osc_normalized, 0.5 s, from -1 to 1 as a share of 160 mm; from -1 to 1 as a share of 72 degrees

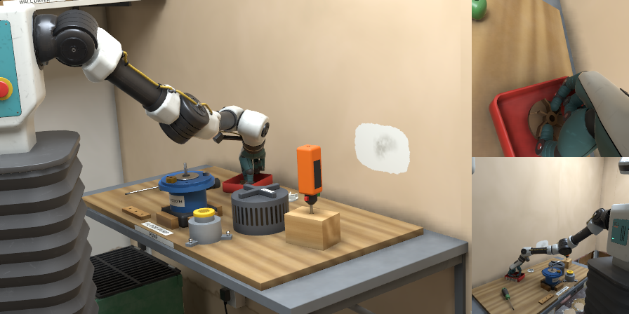R 477 -577 27, 0 0 -100, 100 3 0, 12, tips 18 28 107, 18 64 108, 7 45 63, -10 43 56, -22 41 51. Base. Camera -1724 -399 640, 97 -6 -23, -8 -99 -7

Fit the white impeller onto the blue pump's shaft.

[-0.202, -0.134, 0.180, -0.001, 0.001, -0.031, 0.69, 0.000, 0.000, -0.006, -0.006, 0.005, 0.000, 0.000, -0.006, 0.039, 0.003, -0.010, 0.030, -0.002, -0.006, 0.018, 0.000, 0.000, 0.000]
